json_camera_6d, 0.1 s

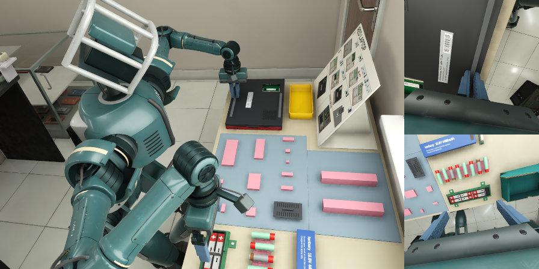R 18 203 700, 14 74 66, -21 67 -71, 110. L 143 -172 1424, 16 74 65, -96 -2 26, 9. Base. Camera 866, -15 -74 -66
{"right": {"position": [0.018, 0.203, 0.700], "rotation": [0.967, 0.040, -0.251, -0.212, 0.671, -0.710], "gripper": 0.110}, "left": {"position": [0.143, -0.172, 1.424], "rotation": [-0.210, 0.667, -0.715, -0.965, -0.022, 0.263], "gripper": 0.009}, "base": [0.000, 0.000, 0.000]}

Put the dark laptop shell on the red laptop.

{"right": {"position": [0.018, 0.203, 0.701], "rotation": [0.967, 0.040, -0.251, -0.212, 0.671, -0.710], "gripper": 0.110}, "left": {"position": [0.143, -0.171, 1.425], "rotation": [-0.210, 0.667, -0.715, -0.965, -0.022, 0.263], "gripper": 0.020}, "base": [0.000, 0.000, 0.000]}
